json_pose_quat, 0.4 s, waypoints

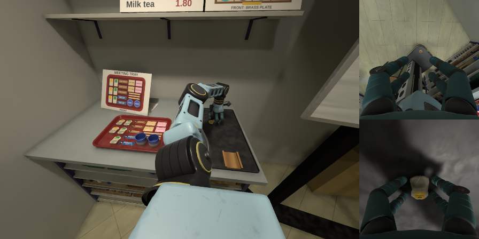R -98 -767 820, 0 0 -100, -37 93 0, 46, tips 19 -31 131, 19 31 131, -19 31 131, -19 -31 131. L 264 287 1071, 0 1 -100, 71 -70 0, 40, tips 19 28 131, 19 -28 131, -19 -28 131, -19 28 131. Base. Head -83 37. Camera 61 -88 1315, 10 -79 -60, -99 -12 0
{"right": {"position": [-0.098, -0.767, 0.820], "rotation": [0.001, 0.187, -0.982, 0.000], "gripper": 0.046, "thumb": [0.019, -0.031, 0.131], "index": [0.019, 0.031, 0.131], "middle": [-0.019, 0.031, 0.131], "ring": [-0.019, -0.031, 0.131]}, "left": {"position": [0.264, 0.287, 1.071], "rotation": [0.002, -0.922, -0.388, -0.002], "gripper": 0.040, "thumb": [0.019, 0.028, 0.131], "index": [0.019, -0.028, 0.131], "middle": [-0.019, -0.028, 0.131], "ring": [-0.019, 0.028, 0.131]}, "base": [0.000, 0.000, 0.000], "head": [-1.450, 0.643]}

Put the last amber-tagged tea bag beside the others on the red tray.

{"right": {"position": [-0.097, -0.767, 0.818], "rotation": [0.004, 0.190, -0.982, 0.002], "gripper": 0.037, "thumb": [0.019, -0.026, 0.131], "index": [0.019, 0.026, 0.131], "middle": [-0.019, 0.026, 0.131], "ring": [-0.019, -0.026, 0.131]}, "left": {"position": [0.264, 0.288, 1.070], "middle": [-0.019, -0.028, 0.132]}, "head": [-1.445, 0.644]}
